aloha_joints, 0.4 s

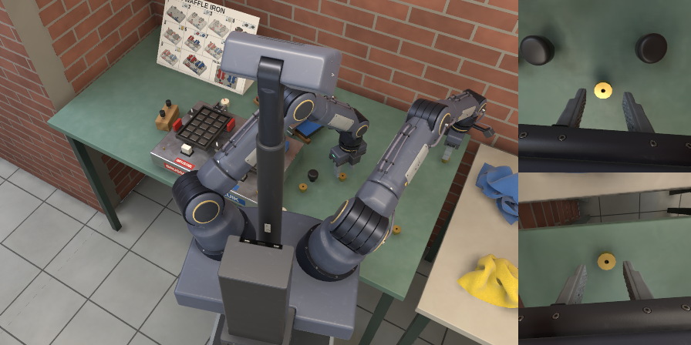R joints 18 66 -34 42 15 66 73, 589 -502 873, 0 0 -100, -95 30 0, 48. L joints -50 73 -13 74 -3 47 88, 435 -163 875, 1 0 -100, 67 -74 1, 48. Torso joints 580. Base. Camera -560 -105 2096, 60 14 -79, 21 -98 -1
[-0.865, 1.270, -0.231, 1.293, -0.045, 0.825, 1.533, 0.43, 0.309, 1.154, -0.594, 0.735, 0.257, 1.144, 1.266, 0.43, 0.580, 0.000, 0.000, 0.000]

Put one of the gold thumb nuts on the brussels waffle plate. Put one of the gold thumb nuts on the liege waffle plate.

[-0.860, 1.291, -0.231, 1.295, -0.044, 0.801, 1.533, 0.43, 0.319, 1.163, -0.587, 0.751, 0.265, 1.114, 1.264, 0.43, 0.580, 0.000, 0.000, 0.000]
